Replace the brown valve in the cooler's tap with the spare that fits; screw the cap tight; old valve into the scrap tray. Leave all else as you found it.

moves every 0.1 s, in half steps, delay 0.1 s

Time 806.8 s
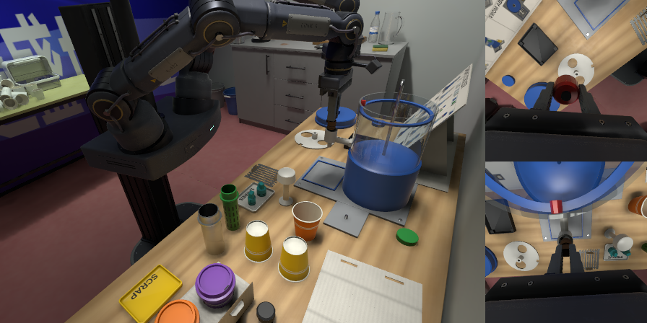C533 R560577424501600500440501420011e486507401 L579571478501600500400501492043e507485496

R430490444500482500500
R412504429500478500500e433454423
R403508424500476500500e426458422
R397510422500474500500
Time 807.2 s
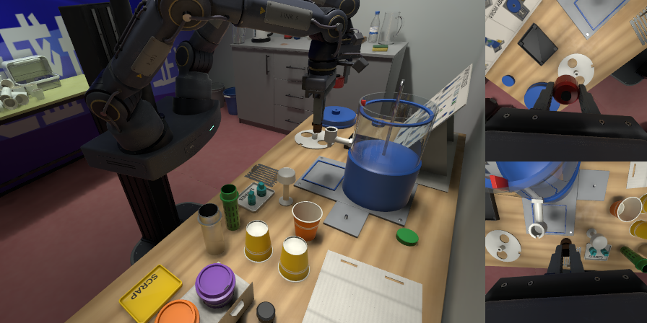C533 R544576412501600500453501412011e475496389 L579571478501600500400501492043e507485496

R398508424501474502500
R397508420499474503500
R397510420498474501500
R399510421500474500500
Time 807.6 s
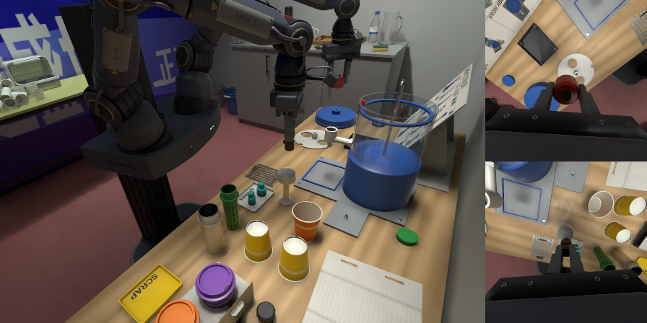C533 R523578394501600500471501404011e456487376 L579571478501600500400501492043e507485496

R399508421501474502500
R401508425499476503500
R400508423498476501500e415482489
R399508421500474500500
